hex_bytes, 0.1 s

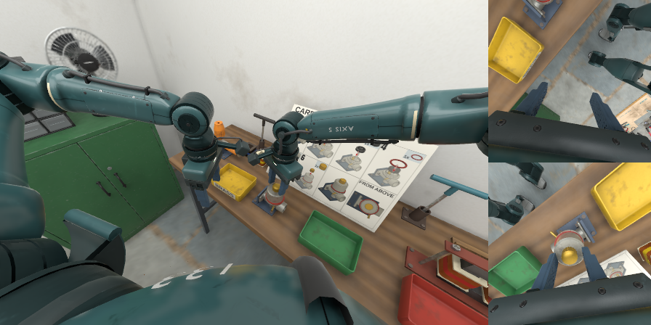R 103 403 330, -1 100 1, -48 -1 88, 43. L -87 340 266, 1 100 0, -19 0 -98, 74. Base. Camera 525, 0 68 74, 100 0 0

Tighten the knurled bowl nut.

8027F27618008008009C580080080080080080052A800800800
